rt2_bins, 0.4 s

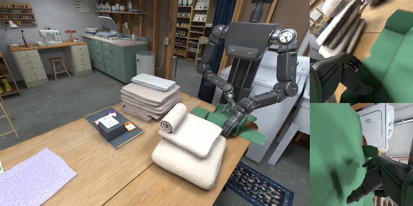R 279 89 24, 60 -5 -80, 8 100 0, 60, tips 13 -11 103, 13 87 104, 5 37 62, -8 34 55, -18 33 50. L 481 157 27, -10 3 -99, -93 36 11, 61, tips 12 -3 104, 17 -76 105, 3 -76 105, -10 -77 102, -23 -78 90. Base. Camera 1342 330 654, -63 -59 -51, -70 71 3

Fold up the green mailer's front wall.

0 127 128 117 128 127 129 65 128 128 128 128 128 128 128 128 128 128 128 128 128 128 128 111 128 140 128 128 128 61 128 128 128 128 128 128 128 128 128 128 128 128 128 128 128 128 128 128
